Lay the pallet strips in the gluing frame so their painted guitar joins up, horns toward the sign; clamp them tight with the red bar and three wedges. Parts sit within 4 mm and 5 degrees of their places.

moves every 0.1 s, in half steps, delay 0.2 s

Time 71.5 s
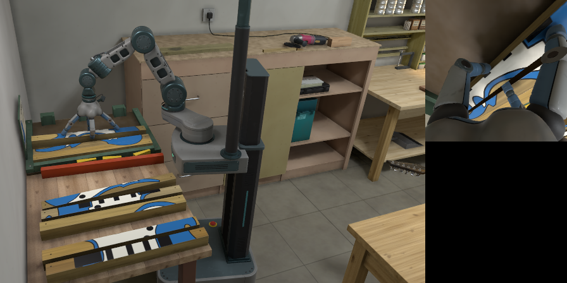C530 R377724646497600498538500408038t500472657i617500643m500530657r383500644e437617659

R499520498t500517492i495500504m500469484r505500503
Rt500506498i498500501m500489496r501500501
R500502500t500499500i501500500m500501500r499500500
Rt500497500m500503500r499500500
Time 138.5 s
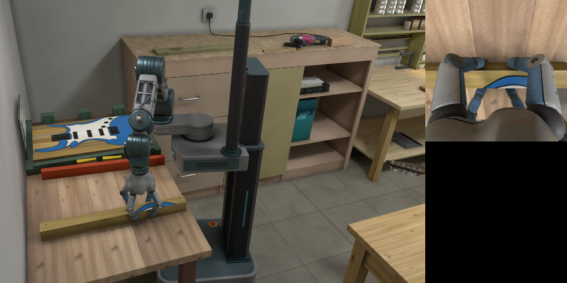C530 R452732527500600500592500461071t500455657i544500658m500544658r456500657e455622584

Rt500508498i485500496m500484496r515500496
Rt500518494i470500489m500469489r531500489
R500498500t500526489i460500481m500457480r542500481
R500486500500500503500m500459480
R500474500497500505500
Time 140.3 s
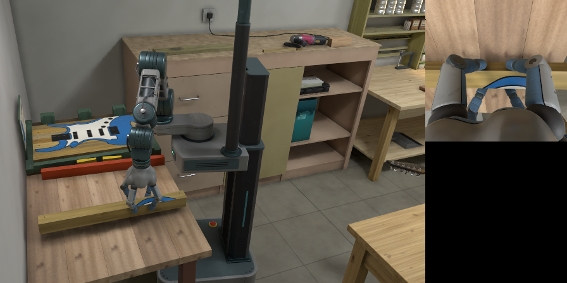C530 R452726527497600498592502462062t500460656i540500657m500540657r460500657e457619587

R460440564498512501500
R464452553497530500500
R473470536497546500500
R479486521499556498500
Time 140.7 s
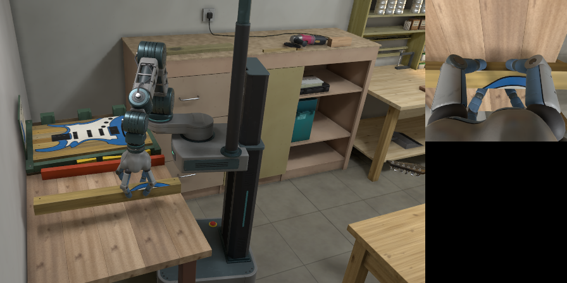C530 R445716538497600498590502456062t500460656i540500657m500540657r460500657e454614599

R478494514497560500500
R472496514497562503500
R468496512498562504500
R464498513500562503500
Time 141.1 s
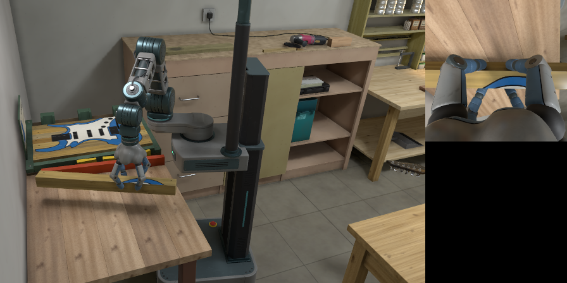C530 R440714543498600497565499424062t500460656i540500657m500540657r460500657e452612605

R459498514500562503500
R455496518500562503500
R450496519498562504500
R446496523500562503500
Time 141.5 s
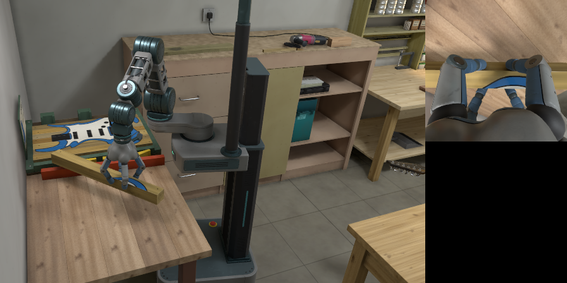C530 R432714545496600498524499403062t500460656i540500657m500540657r460500657e451612607

R441498527500562503500
R440498531501562502500
R437496534503562503500e478508514
R433496539503562503500e478508517
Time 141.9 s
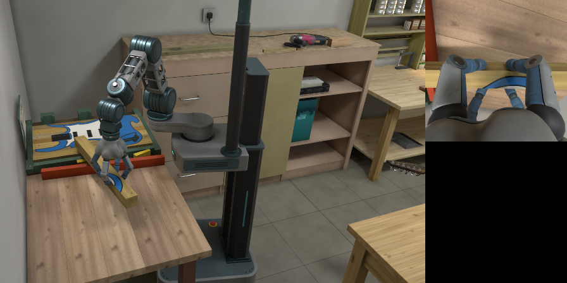C530 R420714551495600498479497402062t500460656i540500657m500540657r460500657e447612609

R431496546501562502500i462501482m499461481r539501481e476508515
R431498552502560499500e475506517
R431496555503560500500i462501482m499461481r539501481e475504517
R429496562503562500500i462501482m499461481r539501481e475504519
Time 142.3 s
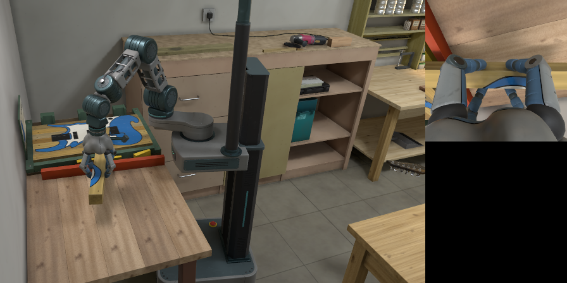C530 R407714559495600501438498421062t500460656i540500657m500540657r460500657e442613612

R430496566502562499500i462501482m499461481r539501481e474502522
R432498572502562499500i462501482m499461481r539501481
R434496576502562499500i462501482m499461481r539501481
R438496581502562499500i462501482m499461481r539501481
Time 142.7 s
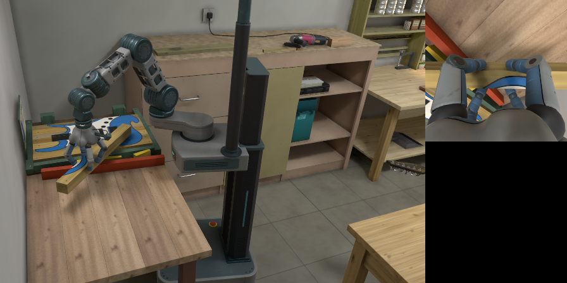C530 R392714572497600502410498457062t500460656i540500657m500540657r460500657e437614618

R439496585502562496500i462502482m499461481r539502481
R443498589502562496500i462502482m499461481r539502481
R446498594500562497500i462502482m499461481r539502481
R453496596500562497500i462502482m499461481r539502481
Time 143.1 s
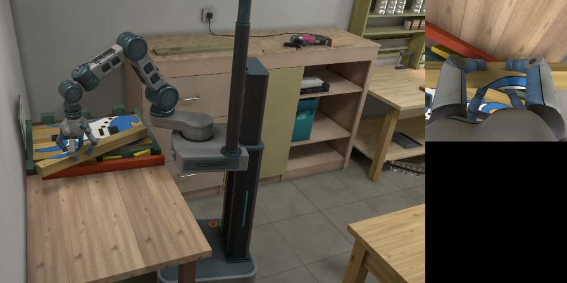C530 R379714589500600502400500501062t500460656i540500657m500540657r460500657e431614625

R456496599500562497500i462502482m499461481r539502481
R460496601500562497500i462502482m499461481r539502481
R464496602499562498500i462502482m499461481r539502481
R471496604499560498500i462502482m499461481r539502481
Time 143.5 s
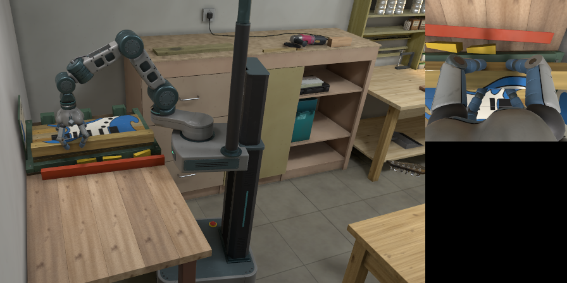C530 R369714610501600500411501545062t500460656i540500657m500540657r460500657e427615634

R477498605499560498500i462502482m499461481r539502481
R483498602499562498500i462502482m499461481r539502481
R487498601497562497500i462502482m499461481r539502481
R491496600497562497500i462502482m498461481r539502481
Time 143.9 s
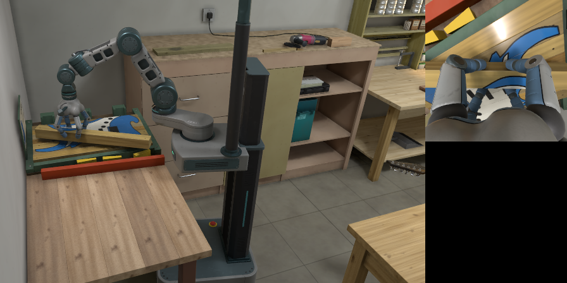C530 R363714631500600498439502579062t500460656i540500657m500540657r460500657e426615644

R496496599499562498500i462502482m498461481r539502481e505502551
R502496597499562498500i462502482m498461481r539502481
R507496594499562498500i462502482m498461481r539502481
R511498589497562497500i462502482m498461481r539502481
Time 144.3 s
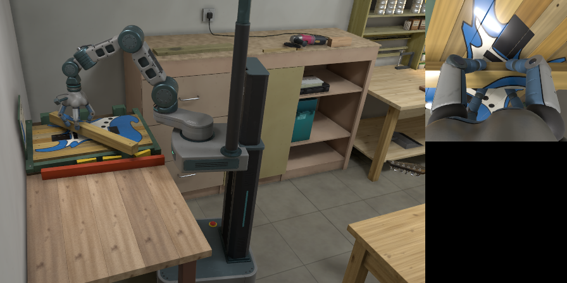C530 R361714652498600497481503598062t500460656i540500657m500540657r460500657e426615654

R514498583497562497500i462502482m498461481r539502481
R515496582499562498500i462502482m498461481r539502481
R519496576499562498500i462502482m498461481r539502481
R521496570499562498500i462502482m498461481r539502481
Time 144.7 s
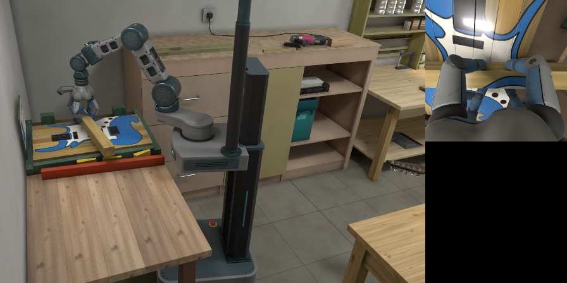C530 R364714671497600497526504596062t500460656i540500657m500540657r460500657e428615662

R521498567497562497500i462502482m498461481r539502481
R521498561497562497500i462502482m498461481r539502481
R522498555497560497500i462502482m498461481r539502481
R522496550499560498500i462502482m498461481r539502481
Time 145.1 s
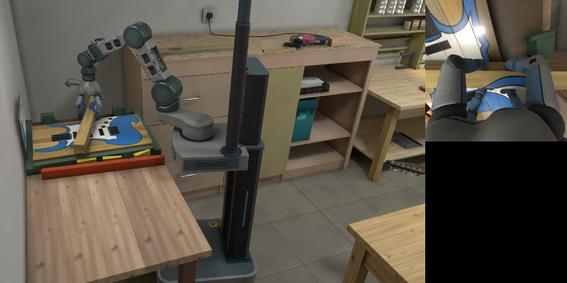C530 R368714686497600498566503575062t500460656i540500657m500540657r460500657e430614667

R521496545497562500500i462502482m498461481r539502481
R520496541497562500500i462502482m498461481r539502481
R517496535496562498500i462502482m498461481r539502481
R513498531494562500500i462502482m498461481r539502481e506502516
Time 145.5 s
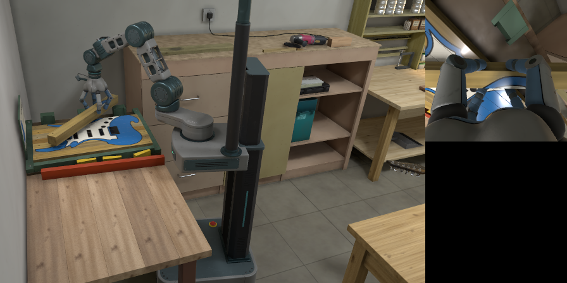C530 R372714696497600500592503538062t500460656i540500657m500540657r460500657e432614670

R509498526494562500500i462502482m498461481r539502481e506502516
R508498525494562502500i462502482m498461481r539502481e505502515
R504498520494558502500i462503482m498461481r539502481e504502510
R502498514495548504500i462503482m498461481r539502481e502502506
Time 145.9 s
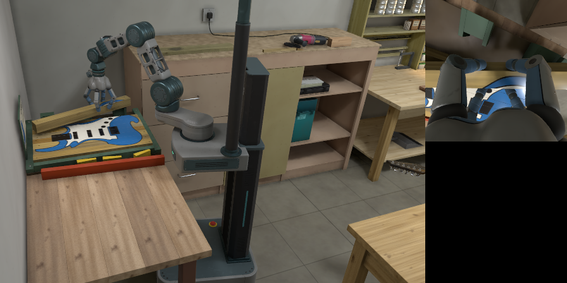C530 R375714702498600499600502494062t500460656i540500657m500540657r460500657e432615673

R501498510495534504500i462503482m498461481r539503481e497500497
R502498506498518504500i462503482m498461481r539503481e498498494
Ri462503482m498461481r539503481
Ri462503482m498461481r539503481
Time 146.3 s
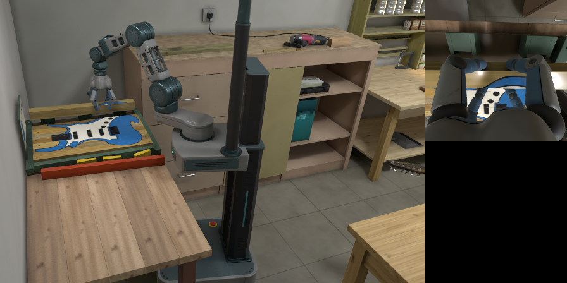C530 R375715705497600497593502463062t500460656i540500657m500540657r460500657e432615673

Ri462503482m498461481r539503481
R500496500498500504500i462503482m498461481r539503481
Ri462503482m498461481r539503481
Ri462503482m498461481r539503481
Ri462503482m498461481r539503481
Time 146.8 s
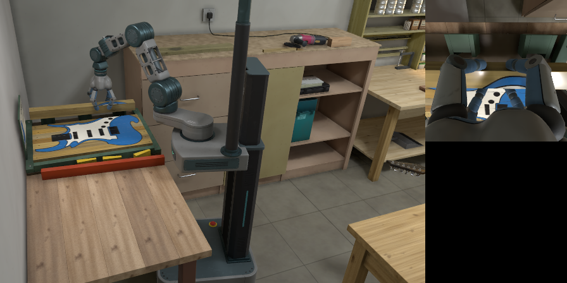C530 R375715705496600498592502462062t500460656i540500657m500540657r460500657e431615673

Ri462503482m498461481r539503481
Ri462503482m498461481r539503481
Ri462503482m498461481r539503481
R499506498i462503482m498461481r539503481
R496524498i462503482m498461481r539503480
R496538501498500504500i462503482m498461481r539503480
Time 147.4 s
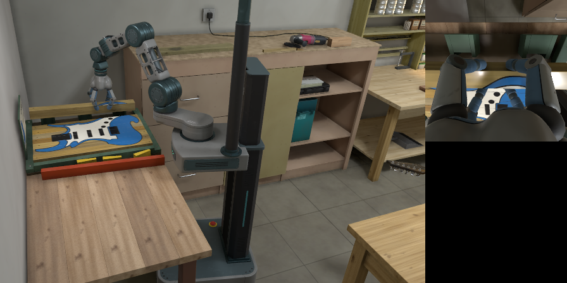C530 R375715705496600497592503462062t500460656i540500657m500540657r460500657e432615673

R495542504i462503482m498461481r539503480
R502534506i462503482m498461481r539503480
R511522506i463503482m498461481r539503480
R514514507i463503482m498461481r539503480
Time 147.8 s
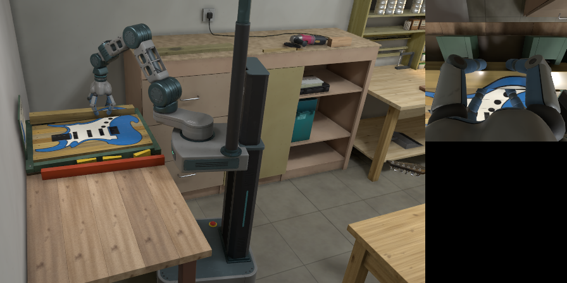C530 R374723706496600497592503462062t500460656i540500657m500540657r460500657e428618675

R508514503500500500500i463503482m498461481r539503480
R500514500502502499500i463503483m498461481r539503481
R499514498502500499500i463503483m498461481r539503481
R497508500502500499500t500512497i480502494m499479493r521502493
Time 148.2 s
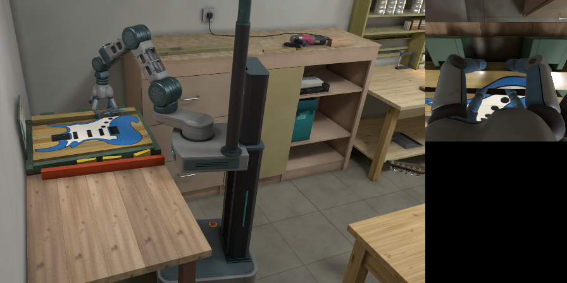C530 R376728706497600498592502462061t500460656i540500657m500540657r460500657e427619676

Rt500499500i500500499m500499500r500500499
R499500498t500498500i502500500m500502500r498500500
Rt500496500i504500500m500504500r496500500
R502500499500500500500t500494500i506500500m500507500r494500500
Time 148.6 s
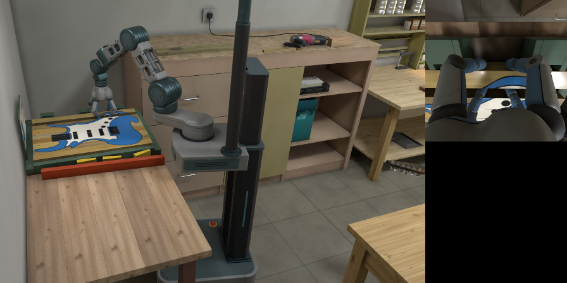C530 R376729706499600499592501462065t500458657i542500657m500542657r458500657e425620676

Rt500493500i507500500m500507500r493500500
Rm500505500
Rt500499500i502500500m500502500r498500500
R500498500495500497500t500500501
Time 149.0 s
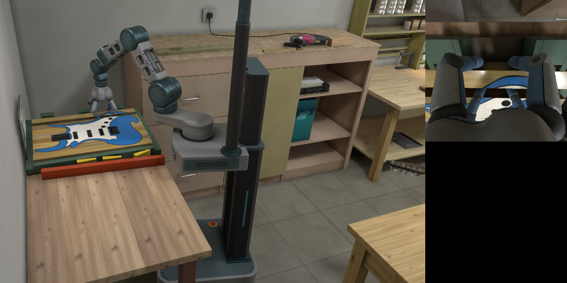C530 R376729706499600499592501462079t500451657i548500657m500549657r452500657e425620676

R500492503488502489500
R498486504481502482500
R500482500476502476500e466546519
R502484490476502476500e460552500
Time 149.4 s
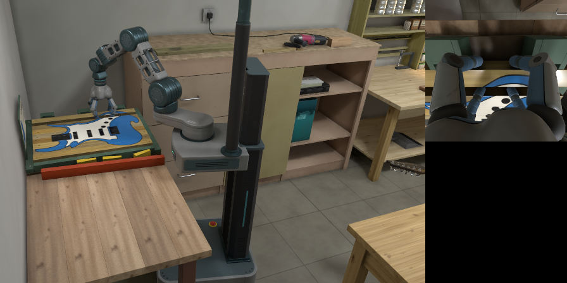C530 R376728706503600493592494461081t500450658i549500657m500550657r450500657e424622678

R506486476480502480500e466552479
R511490467485500486500e482536468
R514496464
R509500474
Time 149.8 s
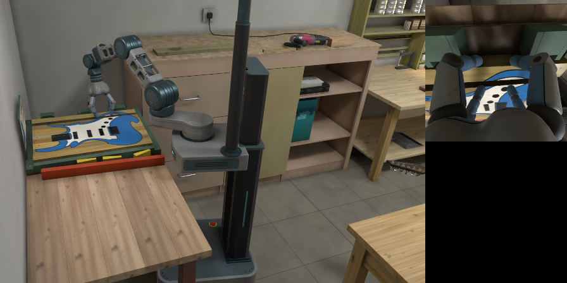C530 R377725703518596478589475462081t500450658i550500657m500550657r450500657e417631678

R504500483t500503499
Rt500504499i494500499m500494499r505500499
Rt500508498i486500498m500487498r512500498
Rt500512498i480500496m500482496r518500497
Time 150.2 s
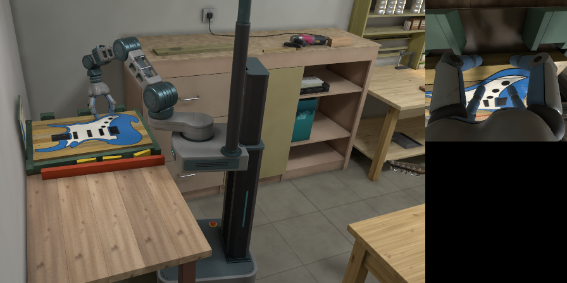C530 R378724699519595477589473463082t500449657i551500657m500550657r451500657e417632674

Rt500506499i489500498m500492498r508500499
R503502492t500505500i492500499m500498500
R504502489502500499500t500503500i496500500
R499496498507500502500t500501500i499500500
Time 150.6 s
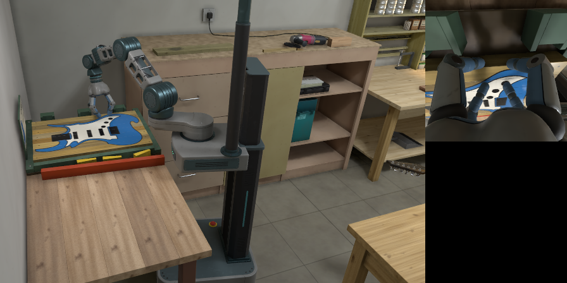C530 R378724700519595477589473463061t500455656i542500656m500535654r464500655e417632674

R497484508515500505500t500499500i501500500m500501500r499500500
R495460510518500508500t500497500i504500500m500503500r497500500
R498440504518498508500t500503501i498500501m500500502r500500502
R501440492517490507500t500507501i497500501r500500502
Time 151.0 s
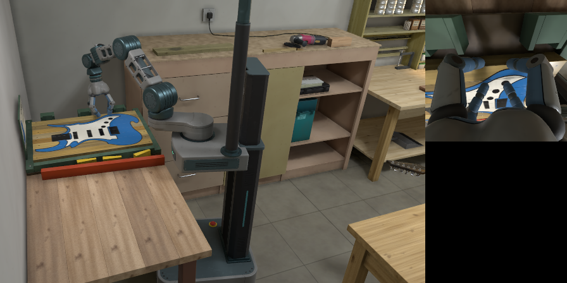C530 R377722700517597484589478461063t500455657i543500656m500537655r463500655e417630671

R502452475514480507500t500506501i497500501r501500502
R502474453508462506500t500505500i496500501
R503492436505446506500i496500500
R502500426504436505500t500505498i493500498m500493498r507500498
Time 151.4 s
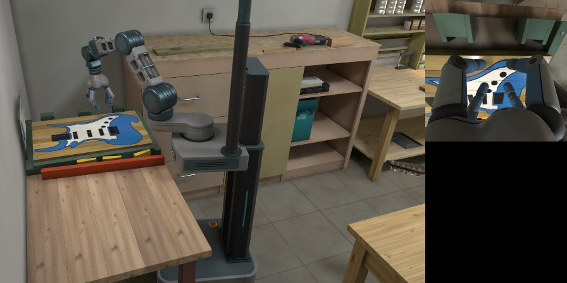C530 R377711698512599495594487469058t500460658i541500657m500537657r463500657e422621661

R503502424503434503500t500501500i499500500m500499500r501500500
R504504425503434503500i500500501m500501500r499500500
R504504425504436502500i501500501m500503501r497500501
R504504422504434502500
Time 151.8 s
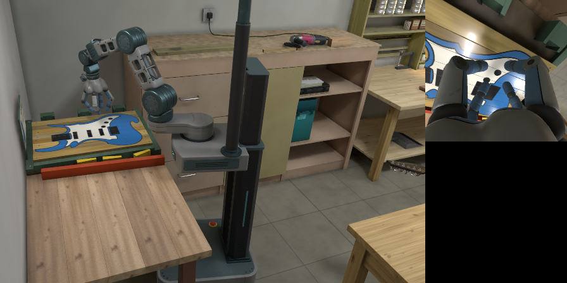C530 R378711683509600503599491513051t500464657i536500657m500534657r466500657e427615649

R504504422506434500500
R505504424504436499500
R503504424506436498500
R503504424507434496500
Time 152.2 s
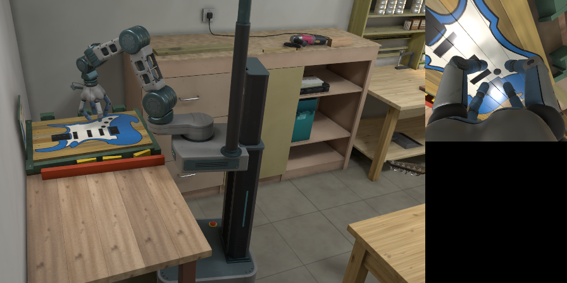C530 R379712667505599510582490557055t500463658i537500658m500536657r463500657e432611638

R503504424507434496500
R505504424509436495500
R505504424508436493500
R505504424509436492500
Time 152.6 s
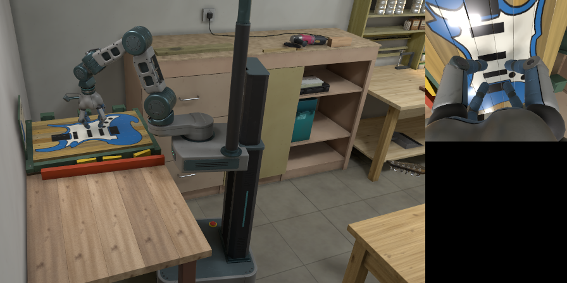C530 R379713651501599516546485587055t500463658i537500658m500536657r463500657e436609628

R503504424511436491500
R503504424511436491500
R504506425512438490500
R504504425512438490500
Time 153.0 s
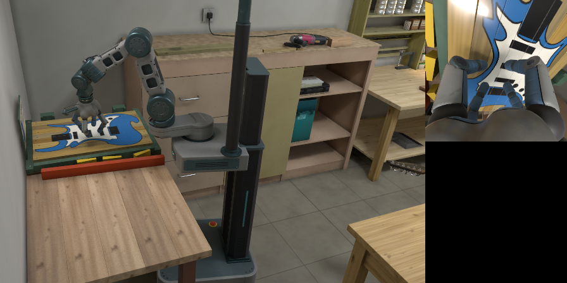C530 R380714636497597523501477597055t500463658i537500658m500536657r463500657e439609620

R504504422512438487500
R504504422512438487500
R503506424514438485500
R503506424514438485500
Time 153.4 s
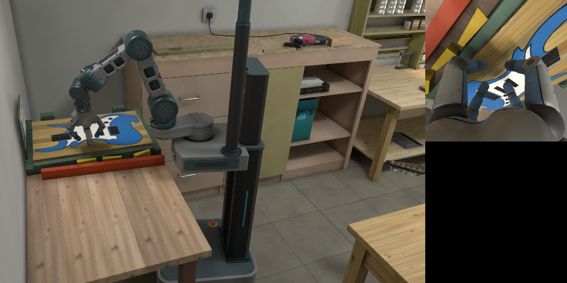C530 R381715620494595529456471585055t500463658i537500658m500536657r463500657e440609611

R506508421515440484500
R505518411514448485500
R505530405511458488500
R504532422505474493500
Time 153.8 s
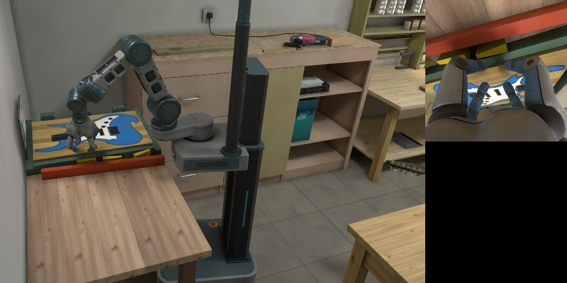C530 R381716604490593536422470554055t500463658i537500658m500536657r463500657e439611601

R502526448
R502514477500498500500
hold
R500500500
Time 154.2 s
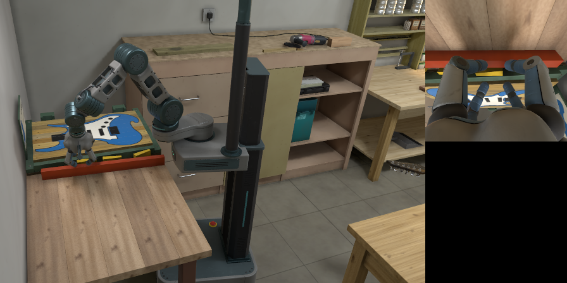C530 R382722589488592537413472540055t500463658i537500658m500536657r463500657e437616590

hold
hold
R500500500
hold
